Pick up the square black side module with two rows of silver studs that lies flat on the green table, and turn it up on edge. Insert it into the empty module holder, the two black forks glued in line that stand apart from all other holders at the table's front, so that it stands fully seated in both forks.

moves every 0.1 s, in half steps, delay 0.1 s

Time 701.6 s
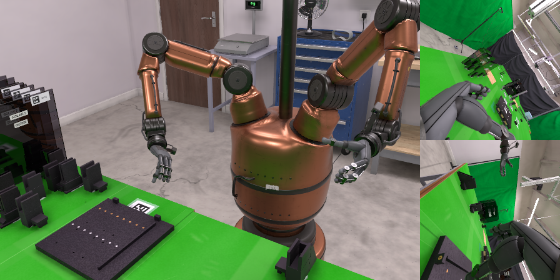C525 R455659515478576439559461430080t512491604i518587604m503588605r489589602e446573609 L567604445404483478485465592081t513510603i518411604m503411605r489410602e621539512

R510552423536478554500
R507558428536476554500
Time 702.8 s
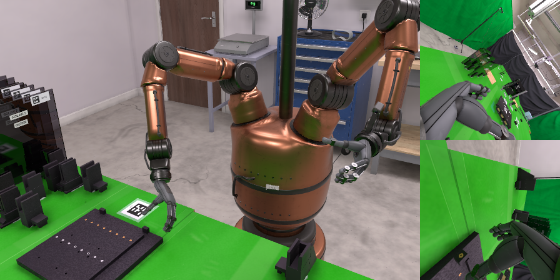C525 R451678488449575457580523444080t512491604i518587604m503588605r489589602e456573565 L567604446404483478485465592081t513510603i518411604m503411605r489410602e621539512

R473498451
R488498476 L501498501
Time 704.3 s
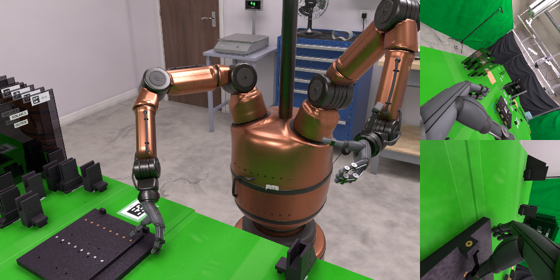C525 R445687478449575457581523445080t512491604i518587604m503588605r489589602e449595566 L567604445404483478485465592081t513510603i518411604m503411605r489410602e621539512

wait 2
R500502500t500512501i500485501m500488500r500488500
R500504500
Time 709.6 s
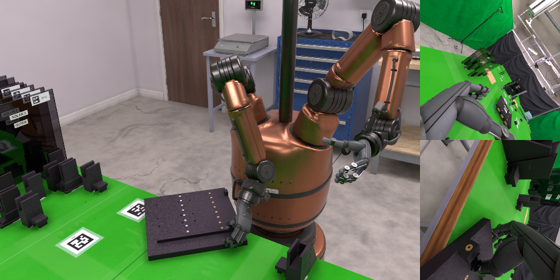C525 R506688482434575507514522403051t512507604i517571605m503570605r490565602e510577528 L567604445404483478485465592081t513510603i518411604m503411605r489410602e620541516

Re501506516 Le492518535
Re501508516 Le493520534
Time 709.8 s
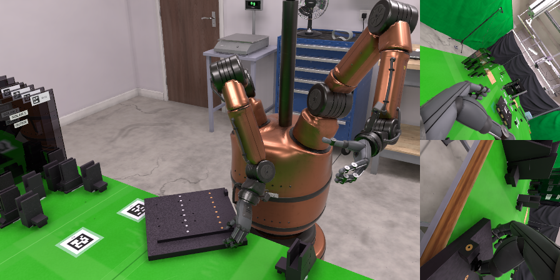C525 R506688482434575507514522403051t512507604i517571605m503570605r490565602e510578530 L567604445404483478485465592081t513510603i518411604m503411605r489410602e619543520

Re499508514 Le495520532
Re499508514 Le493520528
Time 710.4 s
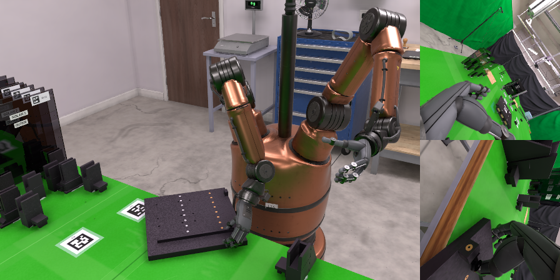C525 R506688482434575507514522403051t512507604i517571605m503570605r490565602e510580534 L567604445404483478485465592081t513510603i518411604m503411605r489410602e617549529

Rt505536491
hold
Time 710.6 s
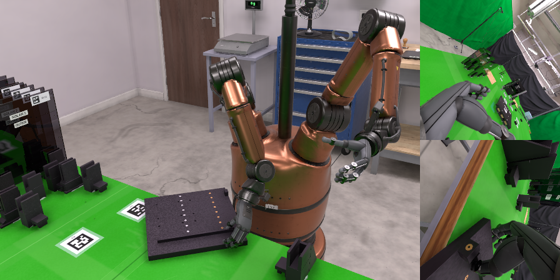C525 R506688482434575507515522404051t513507605i517571605m503570605r490565602e509580534 L567604445404483478486465592081t513510603i518411604m503411605r489410602e617549530

hold
Rt503526496i499484498m500491499 L490504501504498502500t500494501i500506501m500507500r500507500
Rt501508500i500495500m500497500 L477510499508494503500t500489501i500512501m500512500r500512500
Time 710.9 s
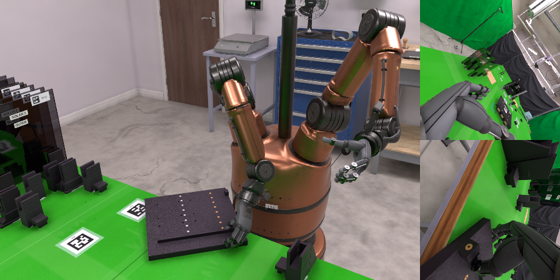C525 R506688482434575507515522404051t513507604i517571605m503570605r490565602e509580534 L567604445404483478485465592081t513510603i518411604m503411605r489410602e617549529

Rt500499500i500501500m500501500r500501500 L462514500513490502500t500487501i500513501m500512500r500512500
Rt500497500i500503500m500503500r500504500 L452518501517488503500t500488500i500511500m500512500r500512500
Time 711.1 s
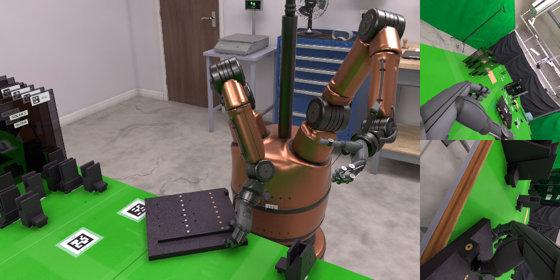C525 R506688482434575507515522404052t513506605i517571605m503571605r490565602e509580534 L565605445405483476484462591075t513505604i518418606m503417605r489416602e617549529

Rt500495500i500505500m500505500r500507500 L440522506522486506500t500497500i500501500m500501500r500506500
R500494500t500489499i501511500m500513500r500515500 L429526512527482505500t500486500i500508500m500505500r500506500
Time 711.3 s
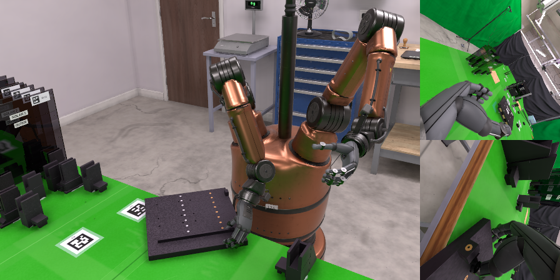C525 R506688482434575507515522404055t513504604i517573605m503572605r489566602e510580534 L560607445406483471480456588060t513497605i518425606m503424605r490424602e616549528

R497474503t500492500i501512500m500508500r500513500 L417532520530480505500t500495500i500501500m500501500
R491450505500498500500t500497500i501507500 L410536526532478508500t501483498i500509499m500506499
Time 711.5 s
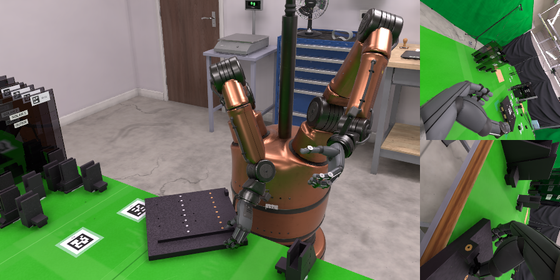C525 R506688482434575508514522404064t513500604i517577605m503577605r489573603e510580535 L552610446409484463476447582056t513494605i518426606m503425605r490427602e614549527

R478428515497492500500t500502500i500499500 L407538535535478508500t500498500i500501500m500501500
R465414527497488500500 L404540543535478508500t500504500m500502500
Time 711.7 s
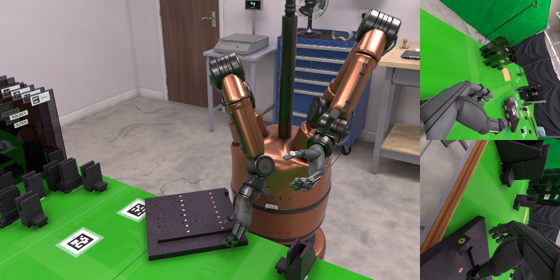C525 R505683483434575507515522404075t512495604i518585605m503582605r489580603e509576537 L543614448412486454471438573045t513487605i518430606m503428605r490429602e612550523

R449410539496486498500 L403542555535476508500
R433412549496480498500i500499500 L401548564536476510500
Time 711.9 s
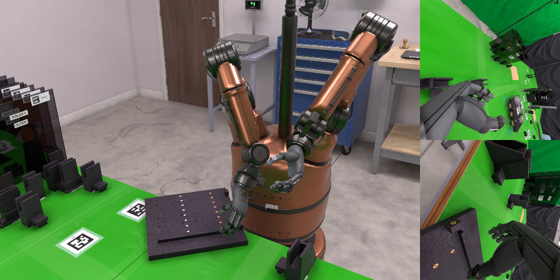C525 R502673485434575503519521404071t513497604i518582605m503581605r489581602e506568544 L532618452417490446468428562043t513486605i518431606m503429605r490429602e607551519

R422420557494476497500 L402550574535476508500m500501500e419528445
R416428562494476497500 L406550582534476507500
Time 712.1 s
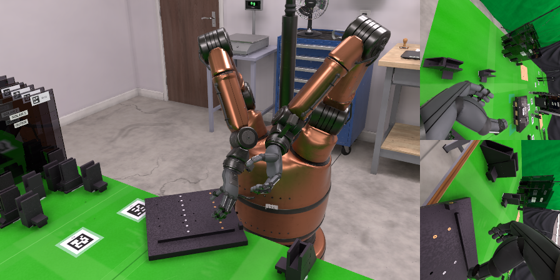C525 R495664490435576497526519405071t513498604i518581605m503581605r489581602e500560556 L521623458422495437466419549047t513490605i518431606m503429605r490429602e599553513

R411438566493476498500 L413550586532478508500
R408444569493474498500 L419550592528482510500
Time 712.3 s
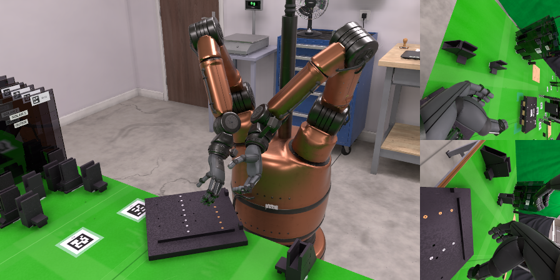C525 R486656497436576489536516408071t513498604i518581605m503581605r489581602e493554569 L511629467428501430464413535048t513491605i518431606m503430605r490429602e589557507

R420456561496478498500 L433544581522484506500
R445474543497486500500 L457528556514490503500
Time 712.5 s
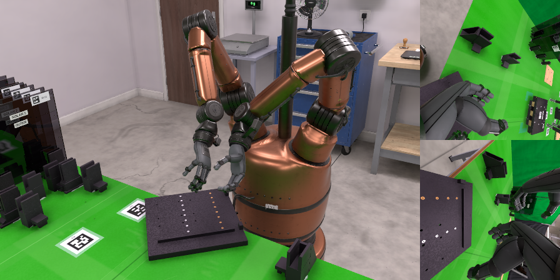C525 R476650504438576480545513412071t513498604i518581605m503581605r489581602e488551584 L502635476433506426466409523048t513491605i518431606m503430605r490429602e577561505

R464484526497490500500 L475518537508494503500
R468486521499492499500 L479516530507496504500
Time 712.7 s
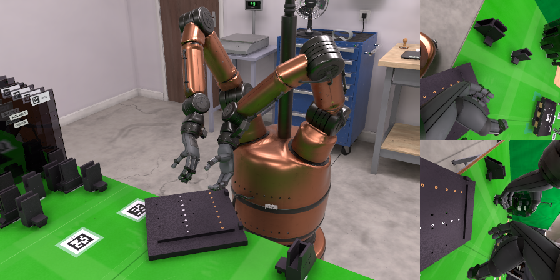C525 R470647509440576476550512414071t513498604i518581605m503581605r489581602e486550592 L497638483436510424466408517048t513491605i518431606m503430605r490429602e570564504

R467486523499492499500 L476516533508496503500
R468486524497492500500 L475516534508494503500
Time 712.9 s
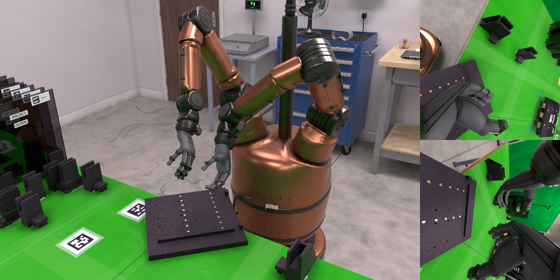C525 R467645512441577474553512416071t513498604i518581605m503581605r489581602e484551596 L495640486437510423467407514048t513491605i518431606m503430605r490429602e566565504

R469488523497492500500 L478514532506494503500
R471490522499494499500 L483514529504496502500
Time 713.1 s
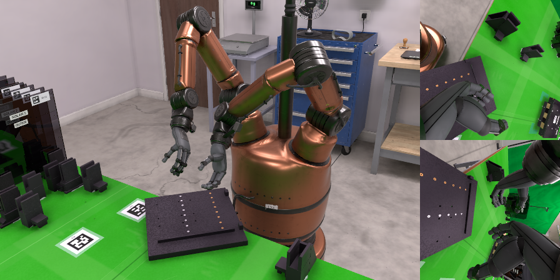C525 R463644514442576471555511417071t513498604i518581605m503581605r489581602e483551601 L492642490439512422468406510048t513491605i518431606m503430605r490429602e562567505

R474492522499494499500 L485514528504498502500
R475492520499494499500 L485512525506498503500
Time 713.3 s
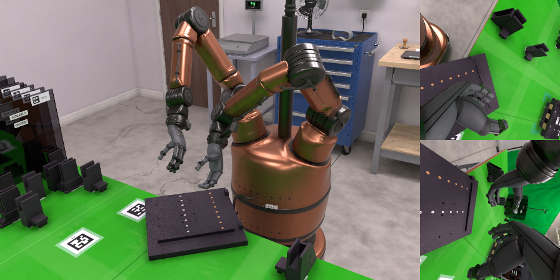C525 R460643516443577469557510419071t513498604i518581605m503581605r489581602e481552605 L490644493440513421468405508048t513491605i518431606m503430605r490429602e559568505

R472492520499494499500 L483512526506496503500
R472492520497494500500 L485514528504496502500
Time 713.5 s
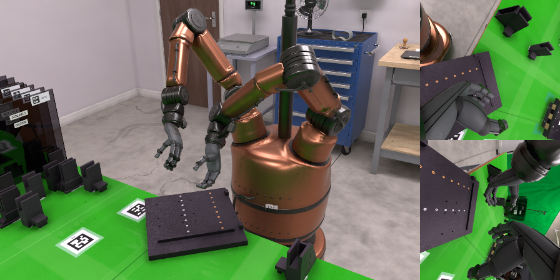C525 R458642519444577468559509420071t513498604i518581605m503581605r489581602e478554610 L488645496441514421469405506048t513491605i518431606m503430605r490429602e556569506

R472490520497494500500 L485512528504496502500e474518502
R474490519497494500500 L485512525504496502500
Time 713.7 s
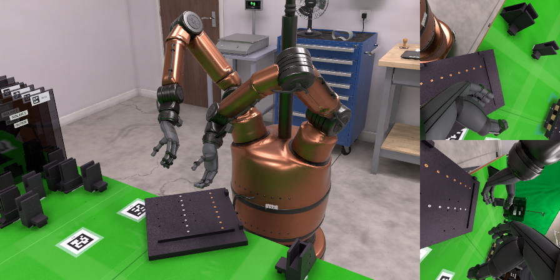C525 R455641521445577466561509422071t513498604i518581605m503581605r489581602e475557615 L486646499442515420470405504048t513491605i518431606m503430605r490429602e553571507

R459490532499490499500 L476522542507496504500
R430484554496484498500e441602607 L460538575510492507500
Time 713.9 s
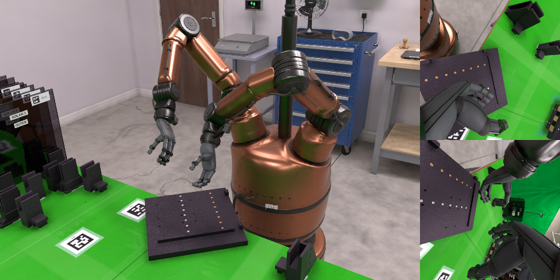C525 R452640523446576464563508423071t513498604i518581605m503581605r489581602e472561620 L485648502443516419471404502048t513491605i518431606m503430605r490429602e551573507

R405480574493480498500e442634620 L450550601510490507500
R397484583494478497500e458634596 L449556610510490507500
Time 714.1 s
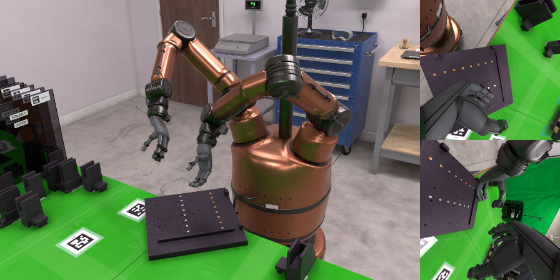C525 R446638527449576460568507427071t513498604i518581605m503581605r489581602e465571632 L481652509445517418474404498048t513491605i518431606m503430605r490429602e544576510

R401488578494478497500 L455558607510490510500
R404490576494480497500 L458562607508492512500
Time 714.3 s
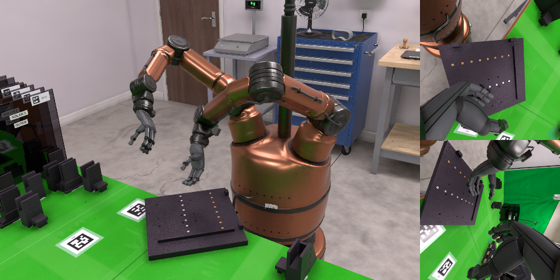C525 R434637537453575454574505432071t513498604i518581605m503581605r489581602e461586643 L475658521447518417476403494048t513491605i518431606m503430605r490429602e534582516

R411496569496482498500 L464566608504492510500
R430498554496486498500 L468572606500492511500
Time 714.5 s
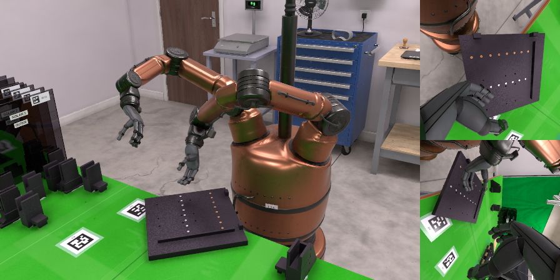C525 R423635545458575449579502438071t513498604i518581605m503581605r489581602e458597648 L470665533449518416481402490048t513491605i518431606m503430605r490429602e526589524

R458498534499490499500 L475582600495494515500
R483500514 L488594587489496518500
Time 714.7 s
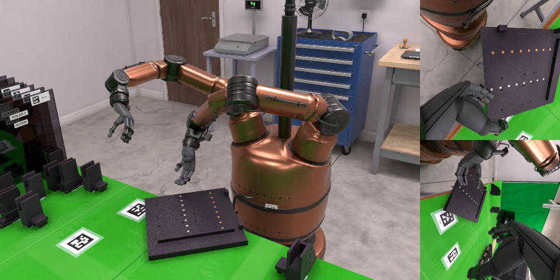C525 R415635551461574445582501443071t513498604i518581605m503581605r489581602e457603648 L466672544452516414486402490048t513491605i518431606m503430605r490429602e519597535

L505588558487496518500
L522560509488498514500e489552529
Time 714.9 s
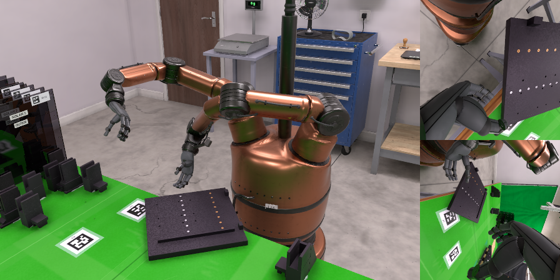C525 R413635553463574445583501445071t513498604i518581605m503581605r489581602e456604647 L464682554452509413493400493048t513491605i518431606m503430605r490429602e514606546

L525532480491500508500
L516512482
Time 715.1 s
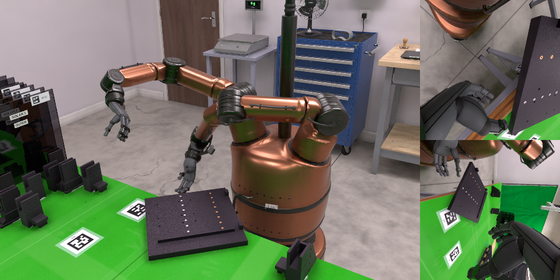C525 R413635553462574445583501444071t513498604i518581605m503581605r489581602e456604647 L466689556453502412498400498048t513491605i518431606m503430605r490429602e513612551

hold
hold
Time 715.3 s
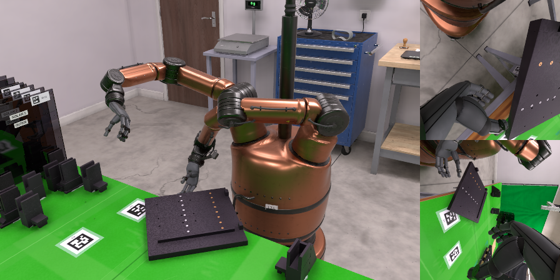C525 R413635553462574445583501444071t513498604i518581605m503581605r489581602e456604647 L468691554453500412500400500048t513491605i518431606m503430605r490429602e513613550

hold
hold
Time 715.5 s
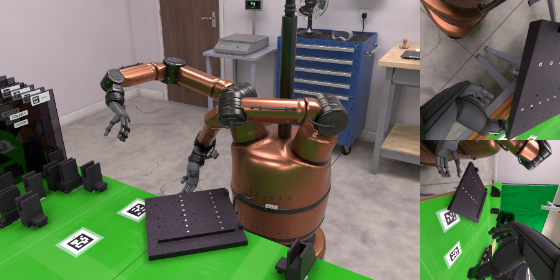C525 R413635553462574445583501444071t513498604i518581605m503581605r489581602e456604647 L468691554453500412500400500048t513491605i518431606m503430605r490429602e513613550

hold
L503498489t500495500i500504500m500505500r500505500
L509498475
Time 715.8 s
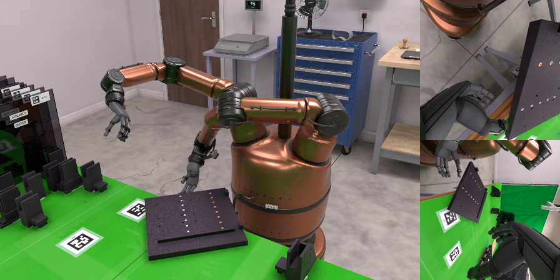C525 R413635553462574445583501444071t513498604i518581605m503581605r489581602e456604647 L468691554453500412500400500048t513491605i518431606m503430605r490429602e513613550

L516496461i500505500m500505500r500505500
L520496454500502500500t500496500i500505500m500505500r500505500
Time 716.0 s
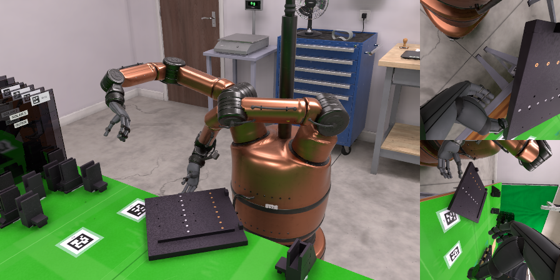C525 R413635553462574445583501444071t513498604i518581605m503581605r489581602e456604647 L469690552453500412500400500042t513488605i518433606m503433605r490433602e513612547

L522494450t500496500i500506500m500505500r500505500
L522494450t500496500i500506500m500505500r500505500
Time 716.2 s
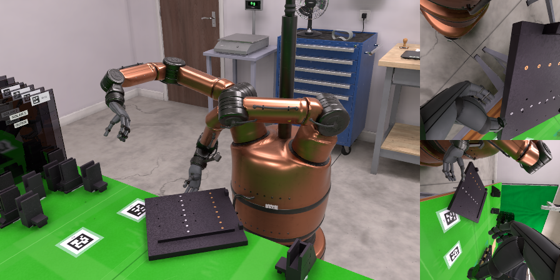C525 R413635553462574445583501444071t513498604i518581605m503581605r489581602e456604647 L471690547452500412500400500037t513486605i518436606m503436605r490435602e514610543

L517496460t500496500i500507500m500505500r500505500
L512496472t500496500i500507500m500505500r500505500
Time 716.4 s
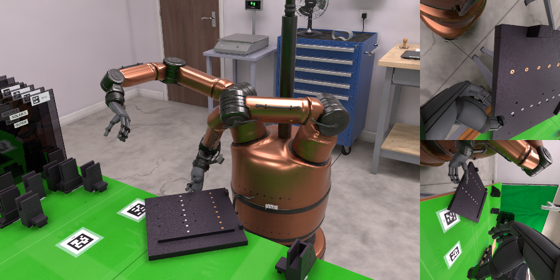C525 R413635553462574445583501444071t513498604i518581605m503581605r489581602e456604647 L473689541452500412500400500031t513483605i518440606m504439605r490439602e515608539

L505496485t500496500i500507500m500505500r500505500
Lt500495500i500507500m500505500r500505500
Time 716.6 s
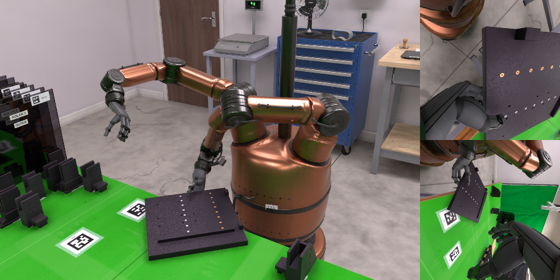C525 R413635553462574445583501444071t513498604i518581605m503581605r489581602e456604647 L475689538452500412500400500025t513481605i518444606m504442605r490442602e516607536

L500496500t499495500i500507500m500505500r500500499
L500494500t499495500i500507499m500505500r500500499
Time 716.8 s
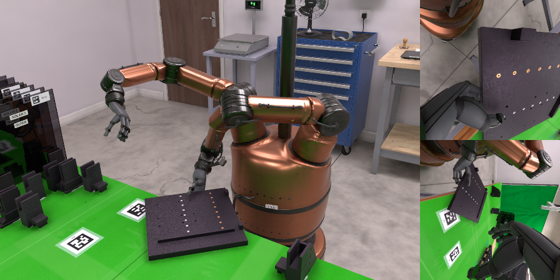C525 R413635553462574445583501444071t513498604i518581605m503581605r489581602e456604647 L475689537452500412499400500019t513479605i518448606m504445605r489443603e516607536

Lt500495500i500507499m500505500
Lt500495500i500502499m500505500r500501500
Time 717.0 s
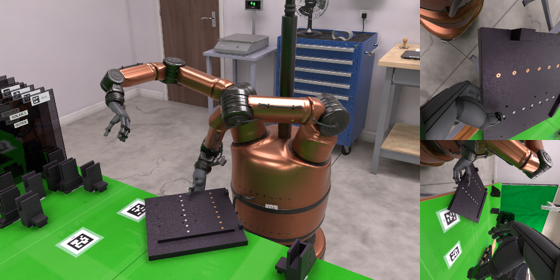C525 R413635553462575445583501444071t513498604i518581605m503581605r489581602e456604647 L475689537452500412499400500013t512476605i518451606m504448605r489442602e516606536

Lt500495500m500505500r500500501
Lt500495500m500505500r500499500
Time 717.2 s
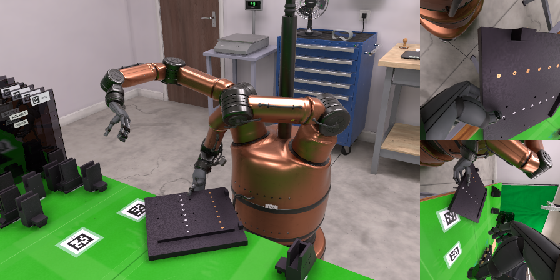C525 R413635553462575445583501444071t513498604i518581605m503581605r489581602e456604647 L475689537452500412499400500008t513473605i518453606m504451605r489442602e516606536

Lt500495500m500501500
Lt500499500m500502499r500501499
